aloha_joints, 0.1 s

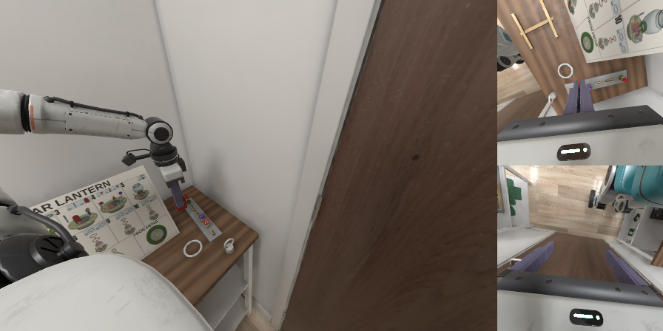R joints 153 69 -115 122 -54 107 -126, 296 -304 376, 0 0 -100, 0 100 0, 128. L joints 20 116 -36 114 108 -68 -6, 304 505 180, 0 0 -100, 24 97 0, 3. Torso joints 399. Base. Head 40 32. Camera 139 58 590, 65 55 -53, 64 -77 0
[0.347, 2.024, -0.637, 1.991, 1.879, -1.183, -0.106, 0.02, 2.667, 1.203, -2.013, 2.132, -0.934, 1.874, -2.198, 1.00, 0.399, 0.000, 0.000, 0.000, 0.698, 0.559]

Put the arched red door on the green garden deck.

[0.351, 2.027, -0.641, 1.993, 1.880, -1.180, -0.107, 0.00, 2.669, 1.204, -2.012, 2.134, -0.933, 1.875, -2.196, 1.00, 0.399, -0.022, 0.000, 0.000, 0.697, 0.559]
